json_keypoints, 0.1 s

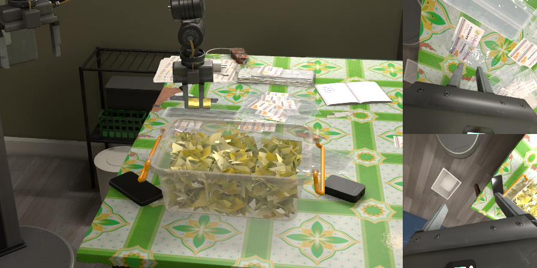R 456 35 368, 0 0 -100, 0 100 0, 110. L 408 508 101, 0 0 -100, 58 82 0, 30. Camera 1814 -474 890, -72 52 -46, 59 81 -2
{"right": {"points": [455.7, 35.4, 488.4, 455.8, -29.7, 368.4, 455.7, 100.3, 368.3]}, "left": {"points": [407.6, 508.0, 221.4, 422.1, 528.4, 101.4, 393.3, 487.5, 101.4]}}

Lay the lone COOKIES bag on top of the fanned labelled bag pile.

{"right": {"points": [455.9, 35.2, 488.3, 456.0, -29.9, 368.3, 455.9, 100.1, 368.3]}, "left": {"points": [424.5, 519.6, 231.2, 432.0, 546.1, 111.2, 417.1, 493.2, 111.2]}}
